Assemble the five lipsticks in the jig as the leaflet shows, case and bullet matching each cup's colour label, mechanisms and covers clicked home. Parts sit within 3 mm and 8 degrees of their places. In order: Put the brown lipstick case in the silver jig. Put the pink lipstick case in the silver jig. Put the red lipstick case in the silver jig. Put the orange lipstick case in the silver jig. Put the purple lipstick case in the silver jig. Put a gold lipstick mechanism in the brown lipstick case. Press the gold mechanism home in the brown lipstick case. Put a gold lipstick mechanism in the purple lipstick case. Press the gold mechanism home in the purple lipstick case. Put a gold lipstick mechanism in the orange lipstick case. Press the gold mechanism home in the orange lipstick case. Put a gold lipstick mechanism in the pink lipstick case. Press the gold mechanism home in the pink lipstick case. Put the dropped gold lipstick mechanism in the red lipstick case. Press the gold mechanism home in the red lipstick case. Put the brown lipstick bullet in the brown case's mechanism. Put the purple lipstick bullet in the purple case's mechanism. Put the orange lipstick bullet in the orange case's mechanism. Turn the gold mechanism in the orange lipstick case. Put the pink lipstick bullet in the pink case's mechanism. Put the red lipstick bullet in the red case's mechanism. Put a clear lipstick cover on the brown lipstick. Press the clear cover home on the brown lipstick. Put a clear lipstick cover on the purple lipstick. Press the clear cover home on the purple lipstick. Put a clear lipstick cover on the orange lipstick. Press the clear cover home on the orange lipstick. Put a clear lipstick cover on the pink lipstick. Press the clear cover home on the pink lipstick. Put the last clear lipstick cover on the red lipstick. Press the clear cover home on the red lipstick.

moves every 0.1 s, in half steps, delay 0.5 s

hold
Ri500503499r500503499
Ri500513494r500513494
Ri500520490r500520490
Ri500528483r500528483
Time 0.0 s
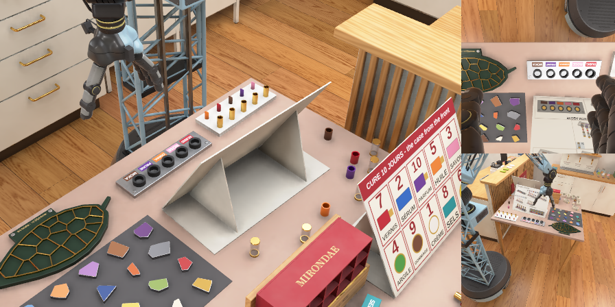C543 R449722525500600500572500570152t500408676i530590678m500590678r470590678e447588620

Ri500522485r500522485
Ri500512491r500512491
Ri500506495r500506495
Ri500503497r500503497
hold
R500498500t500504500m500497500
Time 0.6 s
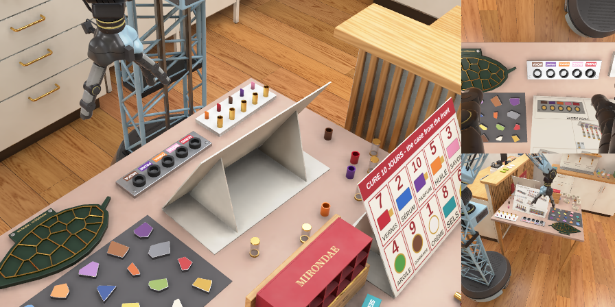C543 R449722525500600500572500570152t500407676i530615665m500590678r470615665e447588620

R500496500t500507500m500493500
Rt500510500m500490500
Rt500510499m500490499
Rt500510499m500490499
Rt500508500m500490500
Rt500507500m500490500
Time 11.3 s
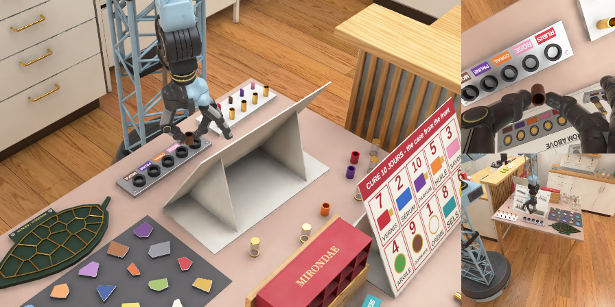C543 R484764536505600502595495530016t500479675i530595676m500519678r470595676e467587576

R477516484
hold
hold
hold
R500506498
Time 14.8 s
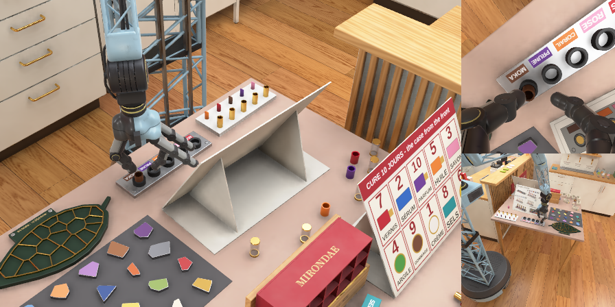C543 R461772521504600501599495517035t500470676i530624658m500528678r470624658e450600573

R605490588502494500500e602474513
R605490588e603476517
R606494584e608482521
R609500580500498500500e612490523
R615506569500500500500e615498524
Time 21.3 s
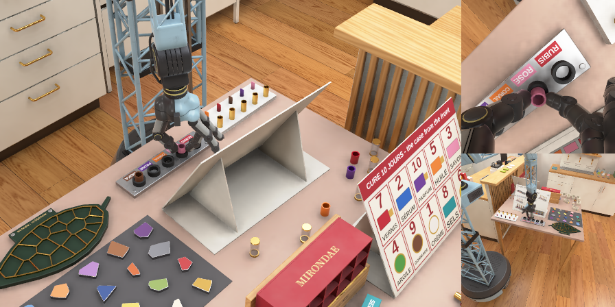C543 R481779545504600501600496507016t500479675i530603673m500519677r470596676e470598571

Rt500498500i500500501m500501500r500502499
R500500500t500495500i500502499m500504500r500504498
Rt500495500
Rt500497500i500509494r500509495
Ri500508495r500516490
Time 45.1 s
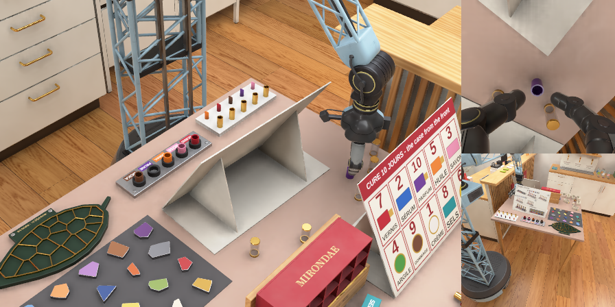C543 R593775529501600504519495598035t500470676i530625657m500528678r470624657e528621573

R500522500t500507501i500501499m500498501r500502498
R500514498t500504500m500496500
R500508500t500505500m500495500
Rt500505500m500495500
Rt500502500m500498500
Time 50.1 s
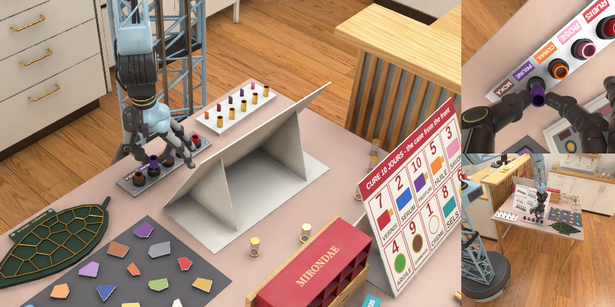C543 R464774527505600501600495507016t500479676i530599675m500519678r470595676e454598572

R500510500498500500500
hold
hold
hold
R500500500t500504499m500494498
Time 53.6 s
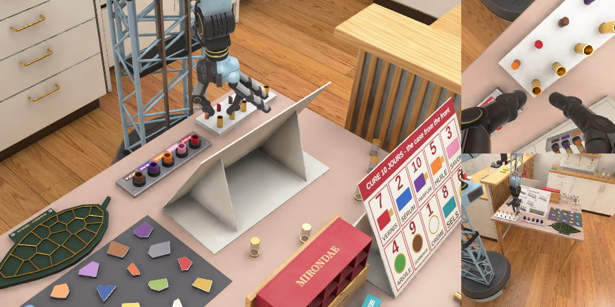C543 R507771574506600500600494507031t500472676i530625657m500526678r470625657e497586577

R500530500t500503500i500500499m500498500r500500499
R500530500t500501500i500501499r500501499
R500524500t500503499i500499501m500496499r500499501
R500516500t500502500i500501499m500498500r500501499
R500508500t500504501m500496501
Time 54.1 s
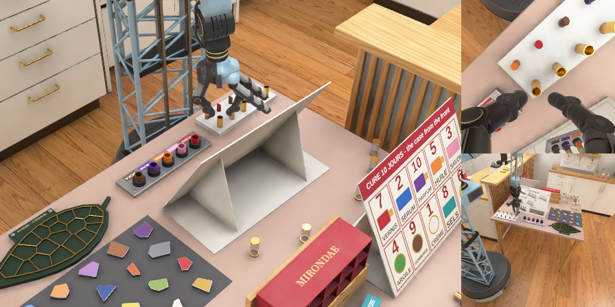C543 R507773574506600500600494507027t500473676i530624657m500524678r470625657e497587576

Rt500503501i500502498r500502498
Rt500504500m500496500
Rt500505500m500496500
R500498500t500503499i500499501m500495498r500499501
R500484500t500505498i500496504m500491496r500495504
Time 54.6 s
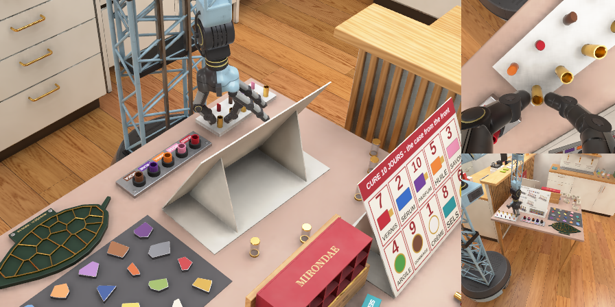C543 R507779574506600500600494507018t500477675i530623658m500519677r470623658e498594573

R498468498t500507497i500493506m500487495r500493506
R490460490i500492506m500489496r500492506
R477462474i500492506m500488496r500492506
R453466446t500507497i500492506r500492506
R430466420i500492505r500492505
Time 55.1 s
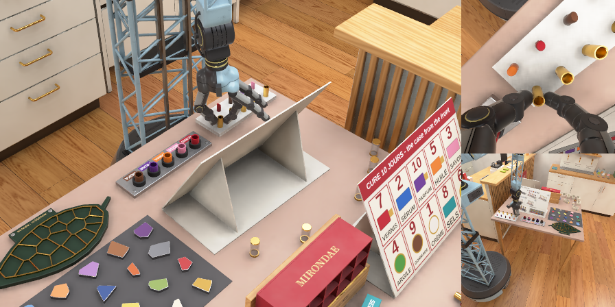C543 R507779574506600500600494507013t500481676i530624657m500517678r470624657e498594573

R415466407i500492505r500492505
R412464402i500492505r500492505e393484508
R410468399i500492505r500492505e402494508
R411476398i500492505r500492504e408506506
R407488397i500491504r500492504e414522501
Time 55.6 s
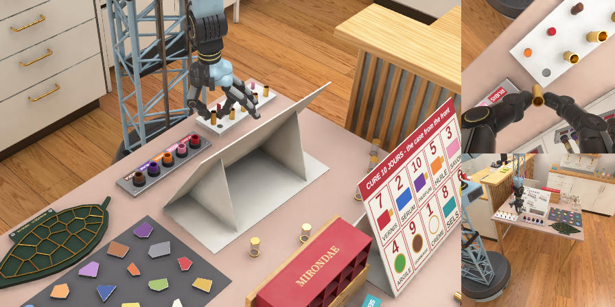C543 R500770567506600500600494507011t500481676i530613666m500516678r470612666e491586576

R407500395r500493503e419536494
R410512399e429548488
R419520408
R438524430
R459524454
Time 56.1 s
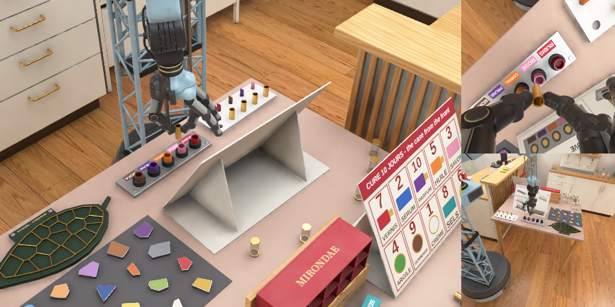C543 R477762541506600501600494507011t500481675i530600674m500516678r470600673e466583578

R483516478
hold
hold
hold
hold
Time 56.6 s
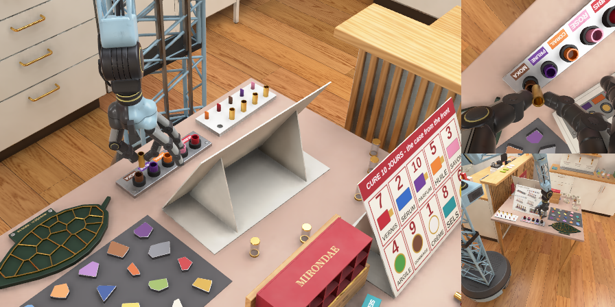C543 R457766519506600501600494507011t500481675i530595676m500516678r470595676e448595576

R502504502500500498500
R502510502
R500516502500500498500
R500518500
R500520500
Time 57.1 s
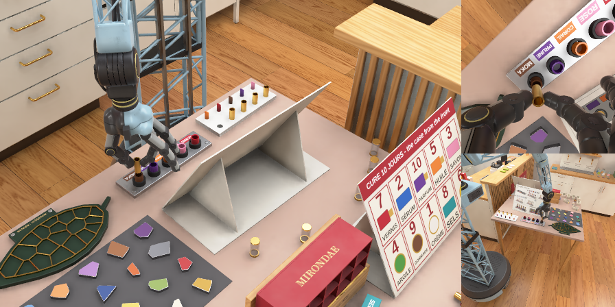C543 R456767517506600500600494507011t500481675i530595676m500516678r470595676e447598575

R500520500
R500518500
R500512500
R500506500
hold
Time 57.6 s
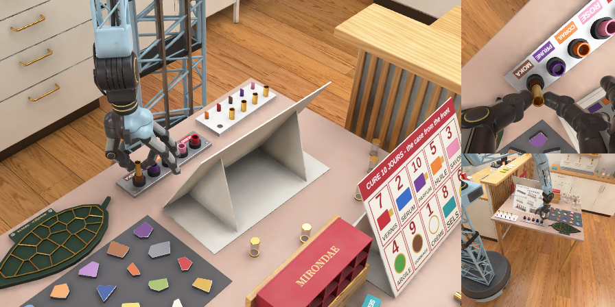C543 R456771517507600501599493507011t500481675i530595676m500516678r470595676e445600574

hold
Rt500505498m500491497
R500498500500498500500t500502499m500497499
Rt500499500m500501500
hold
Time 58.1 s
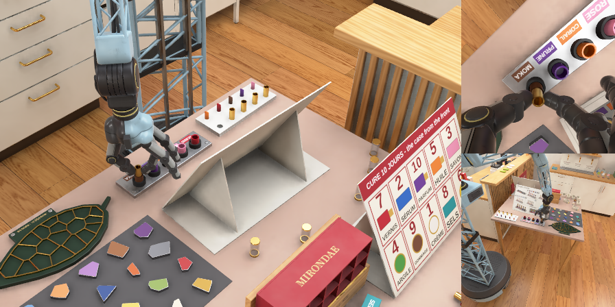C543 R456774517507600501599493507011t500481675i530595676m500516678r470595676e445604573

Rt500499500m500501500
Rm500499500
Rt500498500i500502499m500502500r500502499
Rt500496500m500504500
hold
Rt500498500i500512494r500512494
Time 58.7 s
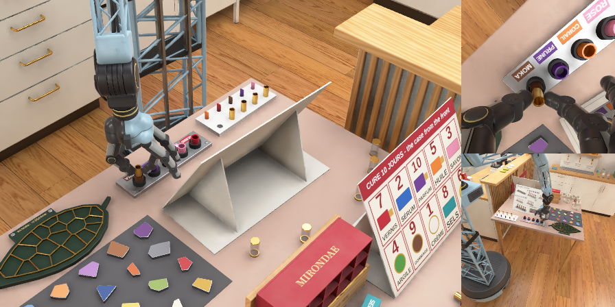C543 R456774517507600501599493508014t500480676i530595676m500517678r470595676e445604573

Ri500516491r500516491
R500490502i500520487r500520488
R500474502i500517488r500517488
R504464501i500512491r500512491
R512464501i500507495r500507494
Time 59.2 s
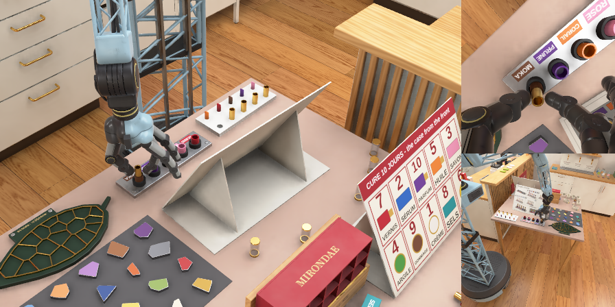C543 R456774517507600501599493508021t500476676i530596675m500521678r470596675e445604573

R522474503i500504497r500504497
R528486502
R526500504r500501499
R516512502
R506518501
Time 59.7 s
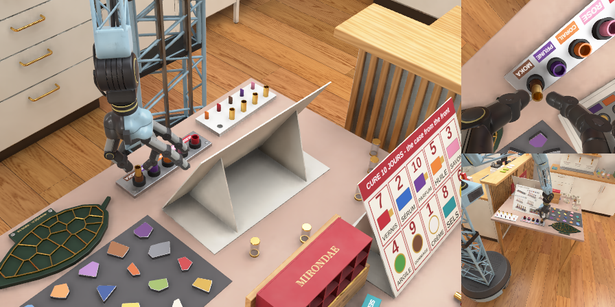C543 R456770517507600500599493508022t500476676i530621660m500522678r470620660e445600574

R502522500
R502522502
Rt500497502
hold
Rt500495503
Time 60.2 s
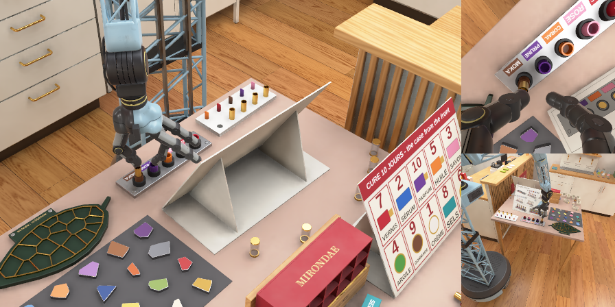C543 R462767518507600501599493508022t500476676i530625657m500522678r470624657e449597574

Rt500494504
R503508503t500489504m500504500
R503492503t500487504
R508482510t500487503
R518480520t500490502
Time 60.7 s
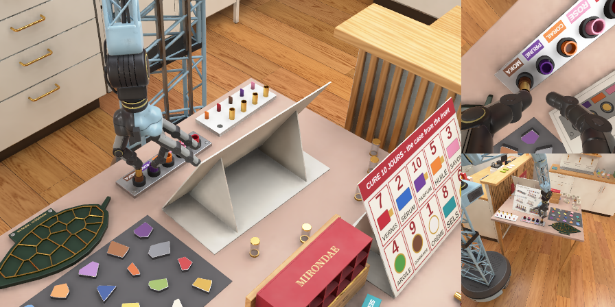C543 R461769517506600500600494508019t500479674i530625657m500522678r470624657e450599573

R535486543t500500499
R555496566t500504498
R571504586t500505498
R579506596t500504499
R580504598
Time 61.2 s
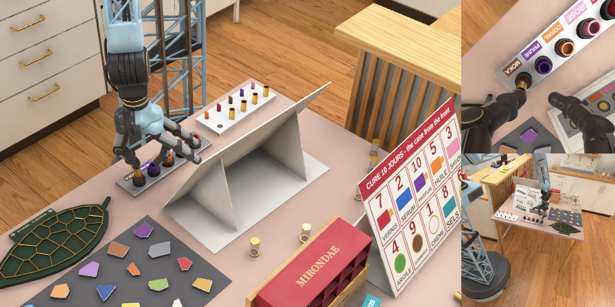C543 R462767518506600501599494508032t500469677i530625657m500525678r470624657e450597574

R582504601
R582502601
R581504603500500502500
R582506601
R582508601
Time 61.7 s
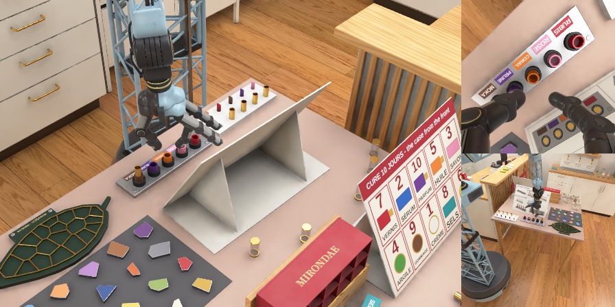C543 R476766535507600500599493508032t500470676i530625657m500525678r470624657e460589576

R578510598502500500500
R573512593
R562514578
R543516555
R524514530
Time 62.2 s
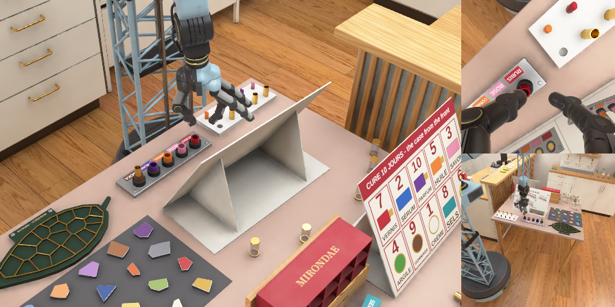C543 R497767561506600500599494508031t500471676i530625657m500526678r470624657e483583577

hold
hold
R500500500500500500500
hold
hold
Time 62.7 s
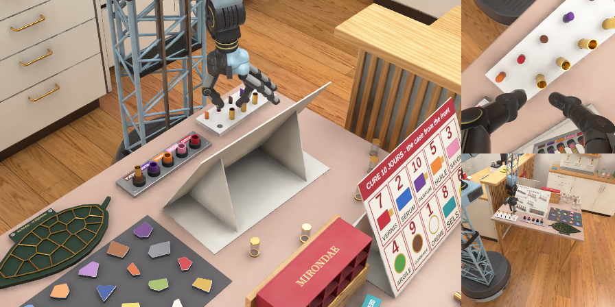C543 R514770582506600500600494508031t500472676i530625657m500526678r470624657e506585579

R500512498t500501500m500498500
R500524498t500504499i500498502m500494498r500498502e495524485
R500532500t500501500i500501500m500498500r500501500e498532483
R500530500t500504500m500496500
R500524500t500507500m500496500
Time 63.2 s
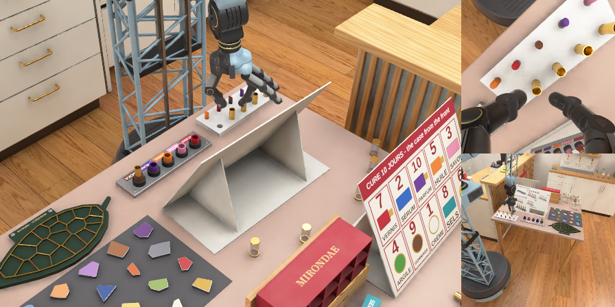C543 R515771584506600500600494508031t500472676i530625657m500526678r470624657e508586579

R500516500t500510500m500495500
R498510500t500505500m500495500
Rt500505500m500496500
R500500500t500501500i500500499m500497499r500499501
Rt500504498i500498502m500494497r500497503
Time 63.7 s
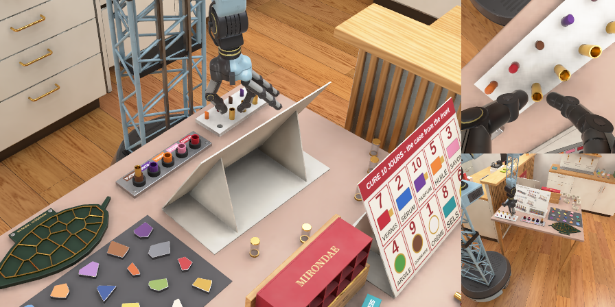C543 R515777583506600501600494508025t500474676i530625657m500522678r470625657e508592576

R500496500t500506497i500494505m500489495r500493506
R500484500t500507497i500492506r500491507
R498468500i500491507r500492507
R490462490t500507498i500492506r500492506
R477462474i500492505r500492506
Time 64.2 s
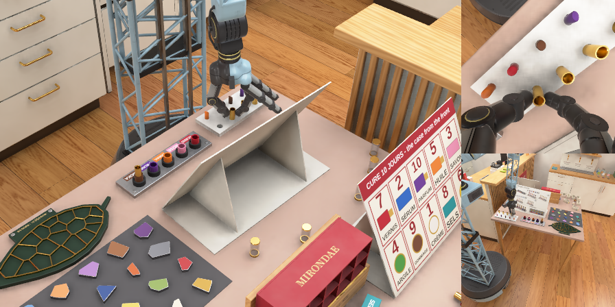C543 R515779583506600500600494508013t500481676i530624658m500518678r470625657e508595575

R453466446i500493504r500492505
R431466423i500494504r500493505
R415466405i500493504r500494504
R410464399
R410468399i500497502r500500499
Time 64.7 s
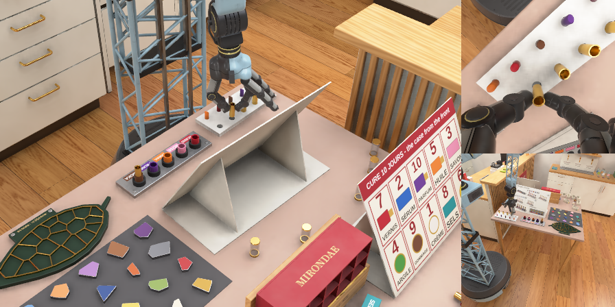C543 R514774583506600500600494508011t500482675i530613667m500516677r470615665e507589577

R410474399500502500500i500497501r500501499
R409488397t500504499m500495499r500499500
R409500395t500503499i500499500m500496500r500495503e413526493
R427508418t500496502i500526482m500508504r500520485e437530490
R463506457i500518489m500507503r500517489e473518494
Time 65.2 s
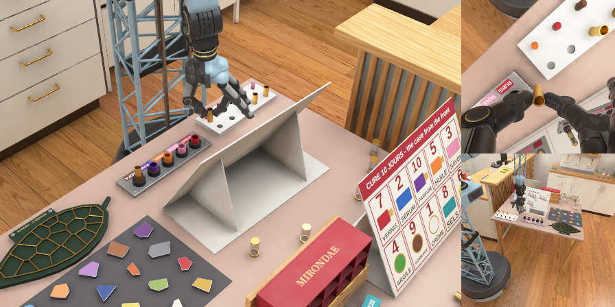C543 R497765563506600500600494508011t500482676i530602674m500516677r470604672e484582578

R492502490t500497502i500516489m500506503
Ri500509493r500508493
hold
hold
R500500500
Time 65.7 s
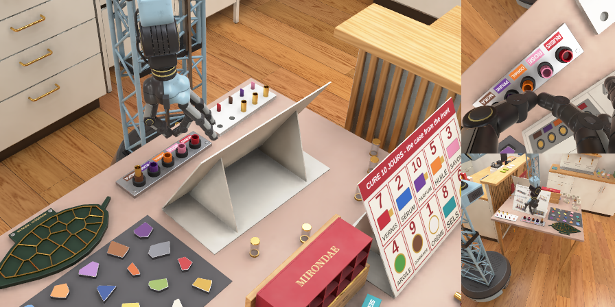C543 R475763538506600501600494507000t500487674i530604672m500509675r470606671e461585578

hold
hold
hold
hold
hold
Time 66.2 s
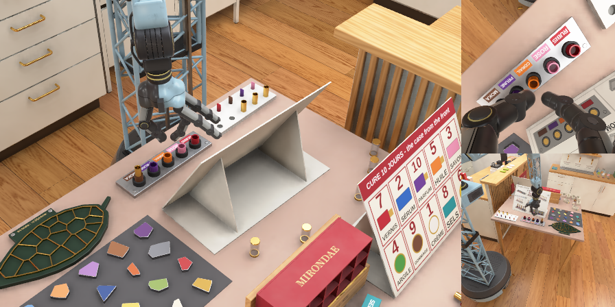C543 R474763537506600500600494507008t500484676i530624658m500515678r470624657e460586578

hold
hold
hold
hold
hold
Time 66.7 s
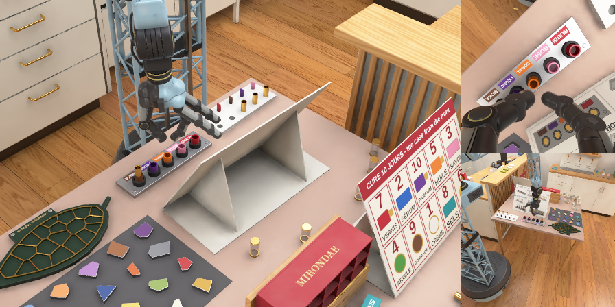C543 R474763537506600500600494507008t500484676i530624657m500515678r470625657e460586578

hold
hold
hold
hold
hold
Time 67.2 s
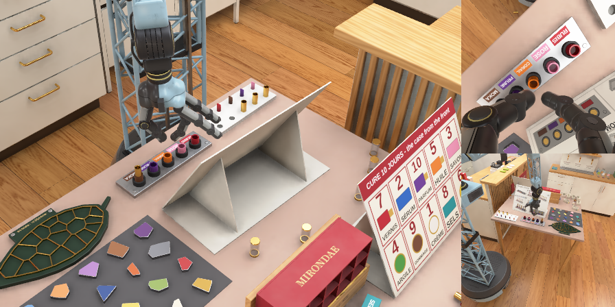C543 R474763537506600500600494507008t500484676i530624657m500515678r470625657e460586578

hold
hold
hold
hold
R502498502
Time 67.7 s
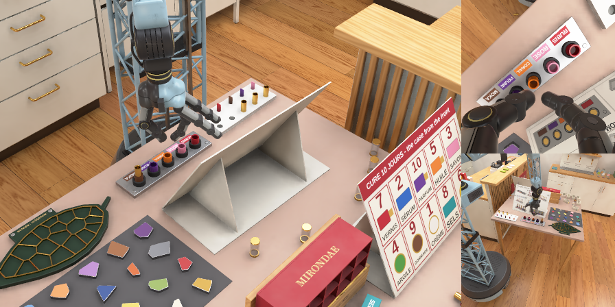C543 R474763537506600500600494507008t500484676i530624657m500515678r470625657e460586578

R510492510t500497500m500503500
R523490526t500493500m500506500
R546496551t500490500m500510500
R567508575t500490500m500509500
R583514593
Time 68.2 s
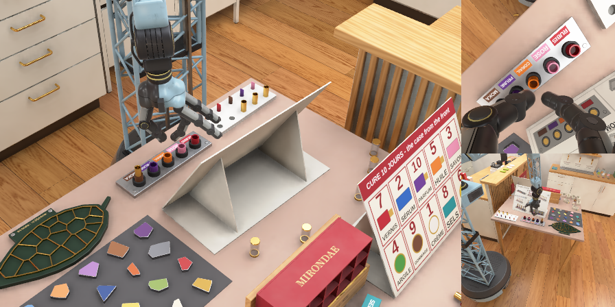C543 R474763537506600500600494507008t500484676i530624657m500515678r470625657e460586578

R590516599
R589514602
R591514603
R589514602
R590516601
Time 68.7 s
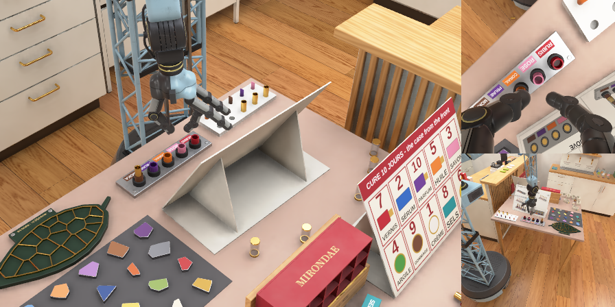C543 R482762546506600500600494507024t500475676i530624657m500523678r470625657e468582578

R586516598
R580518590
R560520569
R539518546e543522502
R518512520e513514497
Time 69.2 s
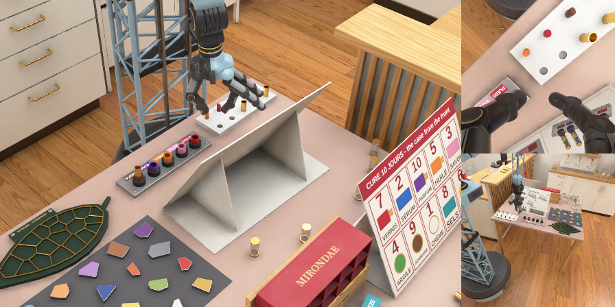C543 R505766572506600500600494507031t500472676i530624657m500526678r470625657e494582579

Re499506496
hold
hold
R500512500t500503500m500498500
R500522500t500504499i500499500m500495499r500499501
